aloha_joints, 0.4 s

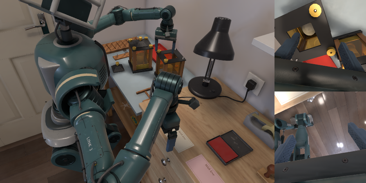R joints 113 91 -87 135 -72 109 -134, 269 -349 1033, 0 -1 -100, 0 -100 1, 110. L joints 88 39 -75 87 87 -103 -77, 517 209 989, 0 0 -100, -83 56 0, 82. Torso joints 360. Base. Camera 64 -730 1597, 22 71 -67, 95 -30 0
[1.530, 0.681, -1.313, 1.514, 1.522, -1.800, -1.344, 0.75, 1.967, 1.594, -1.519, 2.353, -1.252, 1.897, -2.333, 1.00, 0.360, 0.000, 0.000, 0.000]

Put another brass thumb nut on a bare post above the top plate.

[1.522, 0.526, -1.293, 1.425, 1.488, -1.818, -0.535, 0.75, 1.967, 1.594, -1.519, 2.353, -1.252, 1.897, -2.333, 1.00, 0.360, 0.000, 0.000, 0.000]
